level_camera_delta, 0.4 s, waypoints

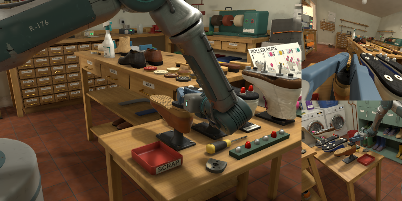R 106 257 867, -35 3 93, 93 10 35, 10. Camera 447, -1 31 95, 100 3 0

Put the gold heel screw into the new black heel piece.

R497505501500500500498
